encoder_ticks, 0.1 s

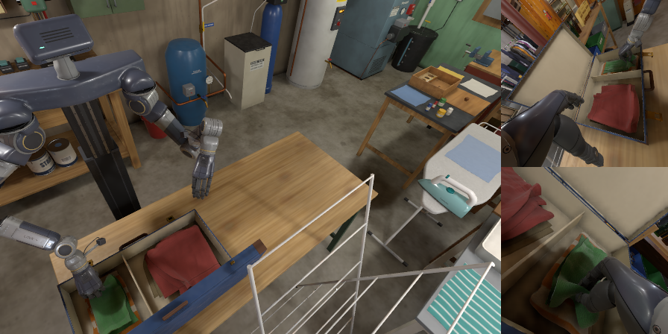R joints 61 60 -131 85 7 -35 83, 464 -239 62, 0 0 -100, 100 3 0, 4, tips 16 33 125, 22 52 126, 5 52 126, -13 48 122, -28 49 109. L joints 44 43 -26 104 58 -112 -33, 454 249 383, 0 0 -100, -65 76 0, 96, tips 15 13 123, 21 -106 124, 4 -107 125, -12 -107 122, -28 -104 102. Torso joints 741. Base. Camera 1068 -73 1235, -49 47 -73, 62 78 9
2740,2734,557,3019,2127,1649,2990,4,16,33,125,22,52,126,5,52,126,-13,48,122,-28,49,109,2545,2532,1756,3233,2711,772,1670,96,15,13,123,21,-106,124,4,-107,125,-12,-107,122,-28,-104,102,741,0,0,2048

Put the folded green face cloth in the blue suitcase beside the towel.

2745,2745,562,3041,2133,1630,2988,0,20,76,103,19,28,114,5,40,119,-13,47,122,-27,49,109,2545,2532,1756,3234,2711,772,1670,96,15,13,123,21,-107,123,4,-107,125,-12,-107,122,-28,-104,102,741,0,0,2048
